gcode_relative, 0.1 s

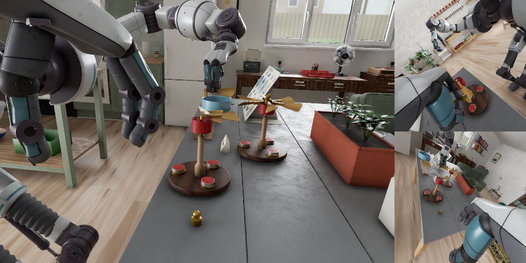R 499 -341 303, 0 0 -100, 71 71 0, 80, tips 21 8 153, 34 108 155, 9 108 155. L 599 238 245, 1 -8 -100, 20 98 -8, 0, tips 24 -45 133, 27 -70 135, 9 -56 79. Base. Camera 645 -587 406, -11 93 -34, 99 13 3

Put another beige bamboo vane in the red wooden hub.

T1 G91 G1 X0.0 Y0.0 Z0.0 A0.0 B0.0 C0.0 S80.3
T2 G91 G1 X3.6 Y-26.6 Z0.9 A-0.1 B-0.2 C-1.2 S0.1
